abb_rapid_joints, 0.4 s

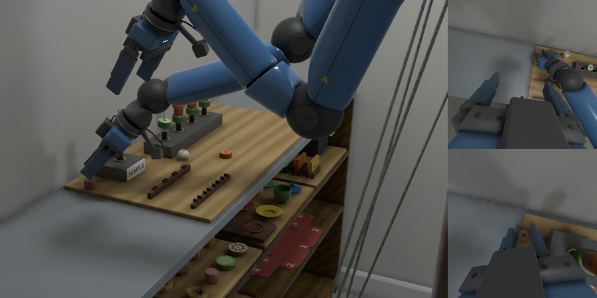R joints -21 29 46 -9 -35 13, 695 -3 61, 64 15 -76, 22 -97 0, 34. L joints -12 13 122 0 -105 0, 549 118 308, 49 -10 -87, -21 -98 0, 94. Torso joints 803. Base. Camera 108 1289 651, 20 -91 -36, -97 -22 2
T_ROB_R: MoveAbsJ [-20.8,29.1,45.9,-9.0,-34.8,13.4], vmax, fine, tool0;
T_ROB_R: g_MoveTo 33.5;
T_ROB_L: MoveAbsJ [-11.9,13.0,122.3,-0.1,-105.3,-0.2], vmax, fine, tool0;
T_ROB_L: g_MoveTo 94.0;
Set_torso [802.6];
Set_base [0.0,0.0,0.0];

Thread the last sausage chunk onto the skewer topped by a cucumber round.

T_ROB_R: MoveAbsJ [-20.8,32.4,35.8,-10.9,-28.1,15.6], vmax, fine, tool0;
T_ROB_R: g_MoveTo 20.5;
